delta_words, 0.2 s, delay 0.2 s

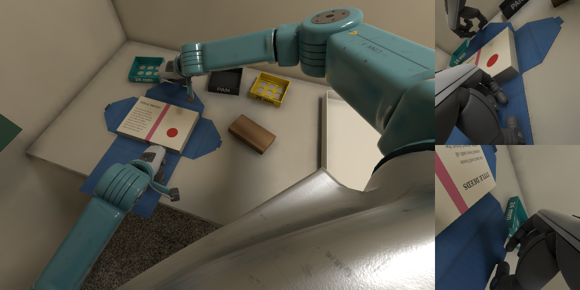R -131 502 536, 12 88 46, -94 -5 34, 11, tips 16 26 106, 18 61 109, 7 44 67. L -155 549 233, 0 100 4, 0 4 -100, 11, tips 17 -28 106, 18 -66 108, 6 -43 74. Base. Head -29 60. Camera 546, 0 87 50, 100 0 0

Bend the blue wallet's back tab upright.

R left 6 up 18 near 16 tipaway 11 tipright 4 close 2t500500500i501494496m500500499 L down 5 tipaway 0 open 1t501500502i500500500m500500499 B500500500
